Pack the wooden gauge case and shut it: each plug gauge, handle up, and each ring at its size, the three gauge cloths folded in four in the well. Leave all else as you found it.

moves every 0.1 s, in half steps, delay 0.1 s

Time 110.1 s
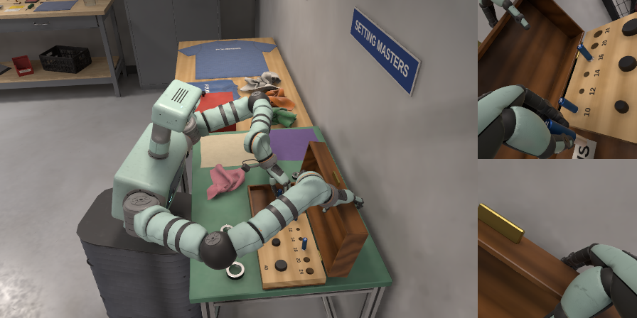C537 R568702454512594533598484511080t513490603i518589604m503590605e478683397 L525723486499600500414499550006t512469605i517449606m503452605e509680570

L521504440
L535508447
L544510457
L546514469
L543516480
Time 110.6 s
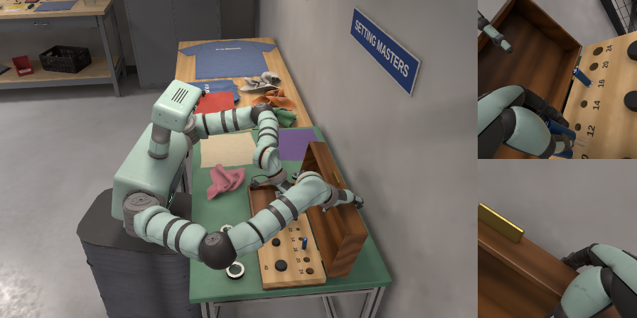C537 R568702454512594533598484511080t513490603i518589604m503590605e478683397 L534726470499600501414499550006t512469605i517449606m503452605e511685556

L530516489
L516510496
L504502501
L500498502500498498500
hold
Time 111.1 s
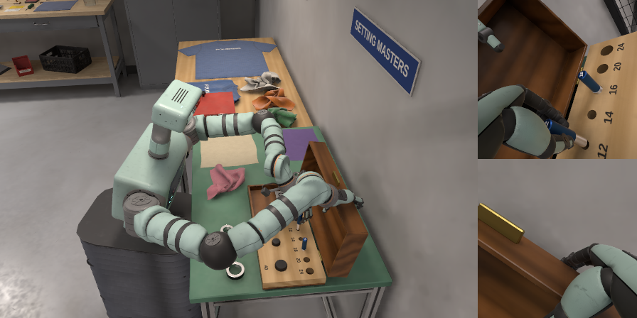C537 R568702454512594533598484511080t513490603i518589604m503590605e478683397 L540730468499600500414499551006t512469605i517449606m503452605e511688554

Ri499499499
Ri499500499 L497496503498500498500
Ri499500499 L495496505497500497500
Ri499500499 L495496505497500495500
Ri500501499 L495496503497500495500
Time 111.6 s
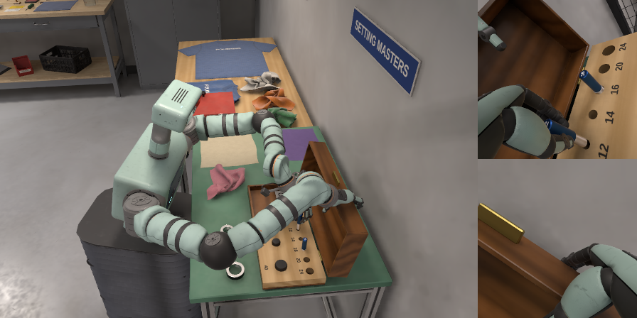C537 R568702454512594533598484511080t513490603i517589604m503590605e478683397 L540730468502600499413502550006t512469605i517449606m503452605e512688556

Ri500501499 L495498503497500497500
Ri500501499 L497502503
Ri500501499 L498504502
Ri500501499 L498504500
Ri500502499 L498502500
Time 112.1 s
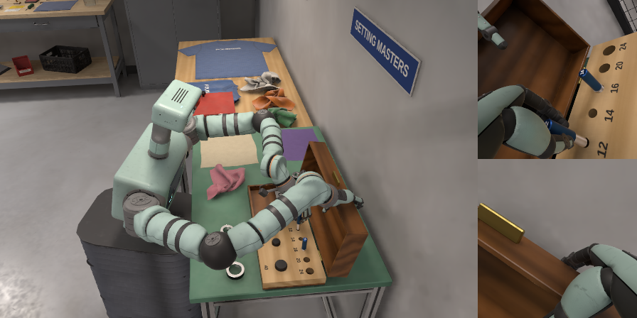C537 R568702454512594533598484511080t513490603i518590604m503590605e478683397 L539731469504600497413505550006t512469605i517449606m503452605e512689557

L498500500
L498500500
Ri499501499 L498502500
Ri499501499 L497504503
Ri499501499 L497504503
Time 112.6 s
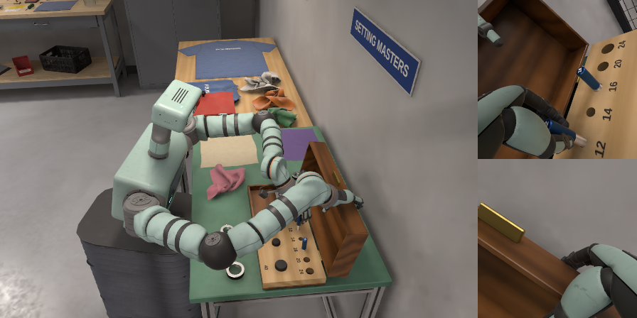C537 R568703454512594533598484511080t513490603i518591604m503590605e478683397 L539732469504600497413505550006t512469605i517449606m503452605e512690557

Ri499501499 L498506500
Ri500501499 L498506500
Ri500501499 L498506500
Ri500501499 L498506500
Ri500501499 L497506503
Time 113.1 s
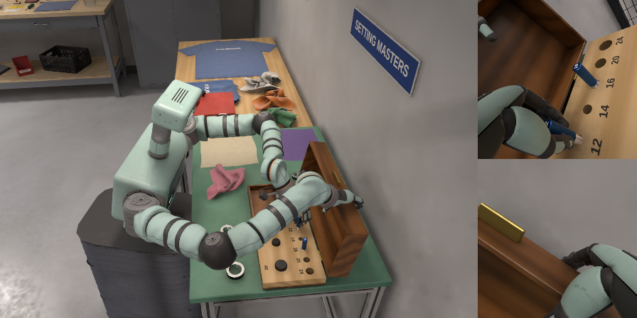C537 R568703454512594533598484511080t513490603i518591604m503590605e478683397 L539734469504600497413505550006t512469605i517449605m503452605e512691557

Ri500501499 L497504503
Ri500501499 L498502500
Ri499501499 L498502500
Ri499501499
Ri499501499 L498500500
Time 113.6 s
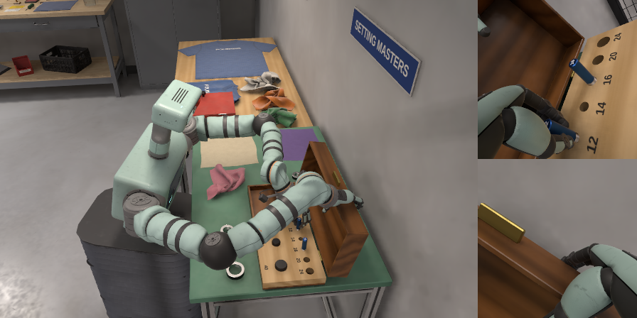C537 R568703454512594533598484511080t513490603i518591603m503590605e478683397 L539736469504600497413505550006t512469605i517449605m503452605e512693557

Ri500501499 L498502500
Ri500501499 L498502500
Ri500501499
Ri500501499
R498498500 L498498500
hold
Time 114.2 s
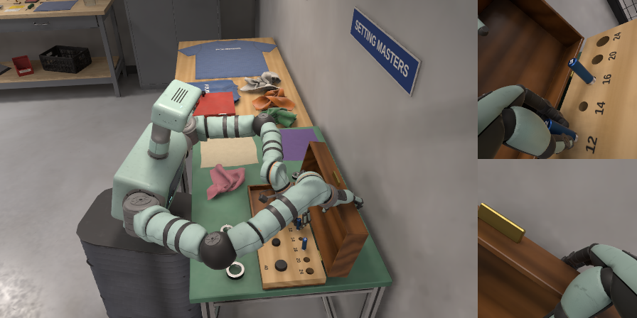C537 R568703454512594533598484511080t513490603i518591603m503590605e479683398 L539737469504600497413505550006t512469605i517450605m503452605e512693557

Ri500501499
Ri500501499
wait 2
Ri499500499 Lt502488496i500510497m500504499
Ri499500499 L497498503t500498500i500502500m500501500
Ri499500499 Lt500501500i500499500m500499500
Ri500501499 Lt500501500i499499500m500498500
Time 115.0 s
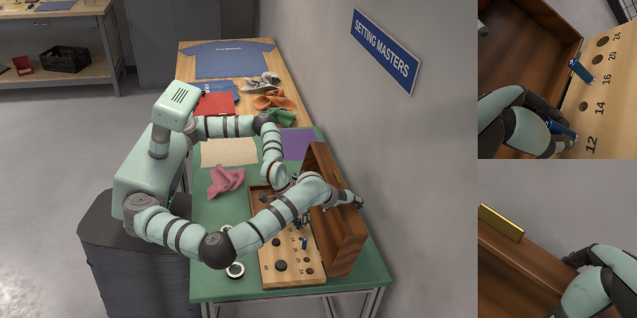C537 R568702454512594533598484511080t513490603i518591604m503590605e479683398 L539737469504600497413505550007t512470605i518449606m503452605e512693557

Ri500501499 L498498500t500502499i499498499m500497499
Ri500501499 Lt500502500i500498500m500497500
Lt500509499i500493499m500492500
Lt501511500i500490500m500490501
Lt501508500i500494500m501493501
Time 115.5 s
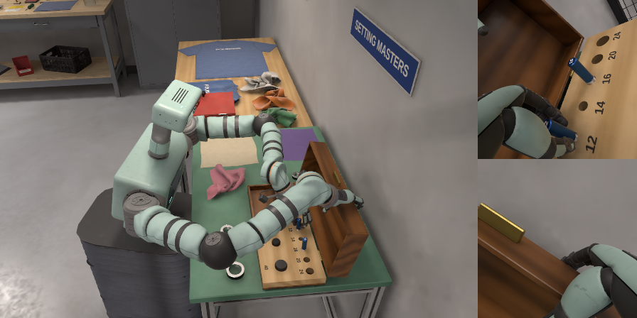C537 R568703454512594533598484511080t513490603i518591604m503590605e479683397 L539737469504600497413505550018t512476605i517444605m503445605e512693557

Ri500501499 Li500498500m501496500
Ri500501499
Ri500501499
Ri500501499
Ri500501499
Ri500501499
hold
L498492500
L498478500
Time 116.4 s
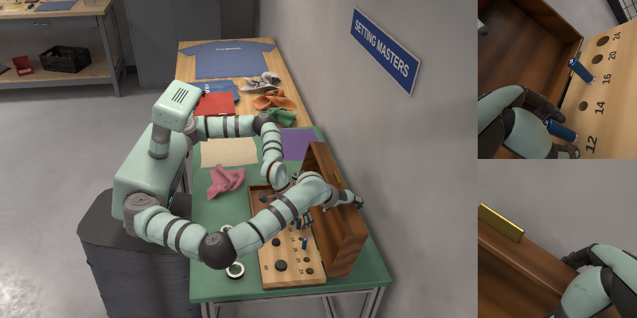C537 R568703454512594533598484511080t513490603i518591604m503590605e479683397 L539736469504600497413505550030t512482605i517439605m504440605e512692557

L496468501
Ri499501499 L497464503
Ri499501499 L498464502
Ri499501499 L498464500
L498470500
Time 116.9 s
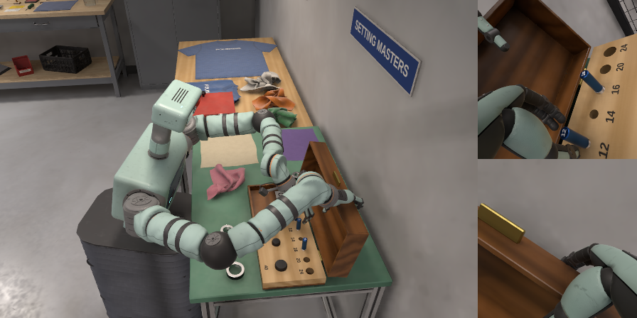C537 R568703454512594533598484511080t513490603i518591604m503590605e479683397 L539728469504600497413505550030t512482605i517439605m504440605e511687557

Ri500501499 L498482502
Ri500501499
Ri500501499
Ri500501499
Ri500501499 L488494509
Ri500501499 L466488532503500503500
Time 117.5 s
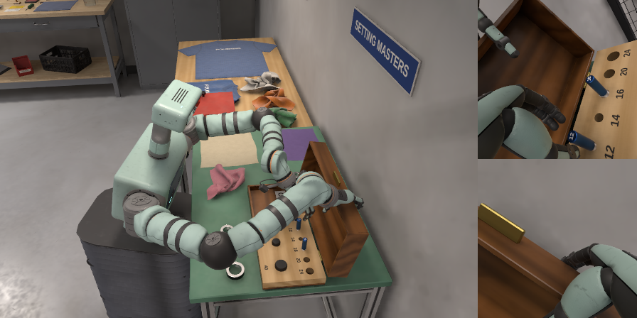C537 R568703454512594533598484511080t513490603i518591604m503590605e479683397 L539726469504600497413505550030t512482605i517439605m504440605e511686558

Ri500501499 L450484552503500505500
L451484563503500505500
Ri499501499 L458486567505502505500
Ri499501499 L467488573
L477490577500504502500
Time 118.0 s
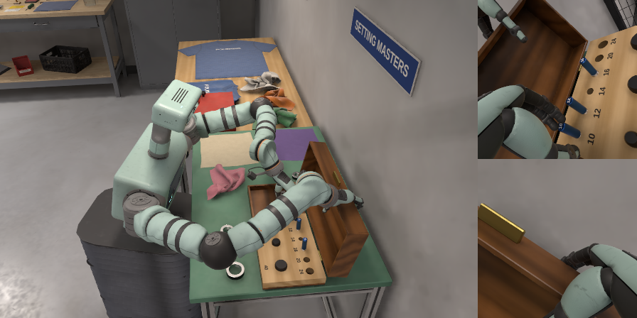C537 R568702454512594533598484511080t513490603i518591604m503590605e479683397 L528723484501600500414501550029t512482605i517440605m504439605e508681574

Ri500501499 L481492580500504502500
Ri500501499 L484494582
Ri500501499 L483494580502504502500
Ri500501499 L483494580
Ri500501499 L484494582500504502500
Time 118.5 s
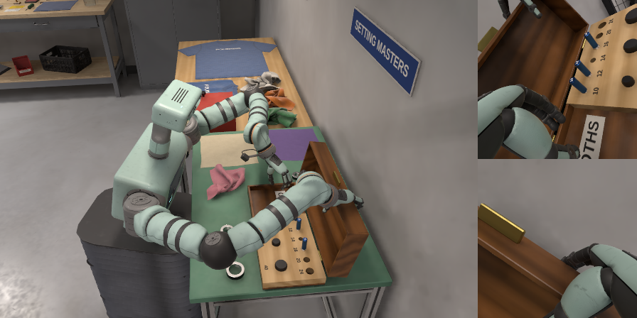C537 R568703454512594533598484511080t513490603i518591604m503590605e479683397 L523721506501600500415501553029t512482605i517440605m504439605e499681596

Ri500501499 L484492582
Ri500501499 L486492581502504500500
Ri500501499 L490494580502504500500
Ri500501499 L495494579500504502500
Ri500501499 L500492580500506502500
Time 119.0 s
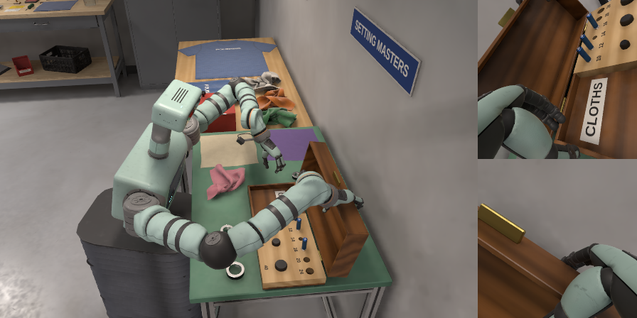C537 R568702454512594533598484511080t513490603i518591604m503590605e479683397 L520720529501600499417501556029t512482605i517440605m504439605e480680616

R494496499i500501499 L504492581502506500500
R489494498500500498500i500501499 L508494578502506500500
R483492498501500496500i500501499 L514494569500506502500
R475488498501500494500i500501499 L521494555500504502500
R468486495502500491500 L529496537502502500500
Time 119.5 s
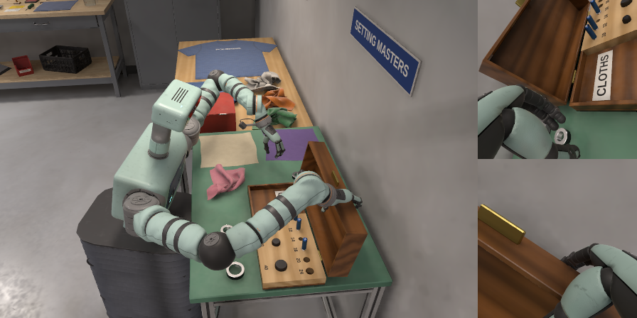C537 R566702454513594533598483510080t513490603i518591604m503590605e477683396 L522719548500600499421500561029t512482605i517440605m504439605e463678625

R462484496504498491500i501501499 L534496523
R458484495502498491500i501502499 L537496518
R454486494502500489500 L538498514
R450488495503500487500i500502498 L540498512
R449490493503498487500i500502498 L539498510
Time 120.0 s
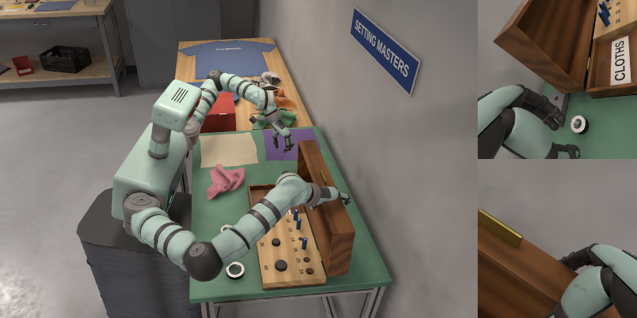C537 R555698453523591535595472510080t513490603i518590604m503590605e467682385 L533720556500600500421500562029t512482605i517440605m504439605e465679624

R449492493503498487500i500502498 L538498506
R449496493503498487500i500502498 L540498505500498498500
R450500495503498487500i500503498 L542498503500496498500
R450504495503498487500i500503498 L541498499
R452508495504498489500i500503498 L540498497502498500500
